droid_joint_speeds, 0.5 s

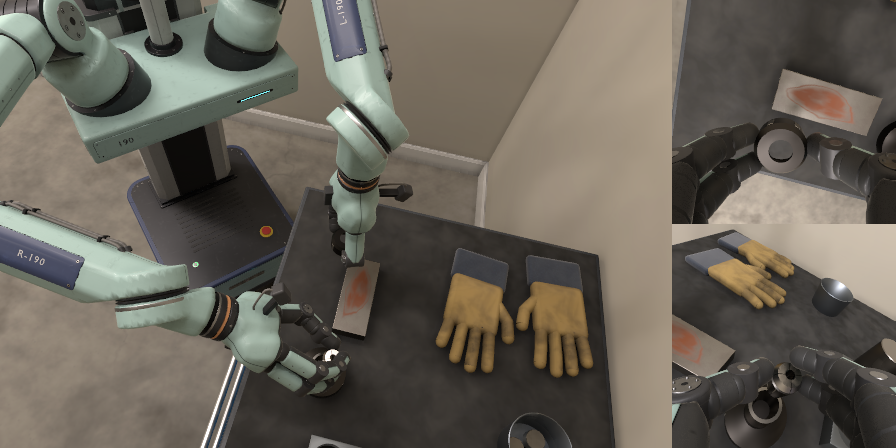R joints 33 68 65 79 133 -37 -127, 829 -58 118, 49 66 -57, 87 -40 29, 17, tips 0 -21 176, 15 14 176, -15 24 179. L joints -29 49 -19 73 -27 78 151, 674 68 120, 0 0 -100, 91 -42 0, 41, tips 0 31 176, 15 -32 178, -15 -32 178. Torso joints 528. Camera 978 -207 816, -41 34 -85, 53 85 8

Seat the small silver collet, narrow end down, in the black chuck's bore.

[0.05, 0.03, 0.02, 0.03, 0.01, -0.01, -0.05, 0.98, 0.000, 0.000, 0.000, 0.000, 0.000, 0.000, 0.000, 0.000, 0.000, 0.00, 0.01, 0.00, -0.02, 0.00, 0.02, 0.01, 0.83, 0.000, 0.000, 0.000, 0.000, 0.000, 0.000, 0.000, 0.000, 0.000, 0.000]
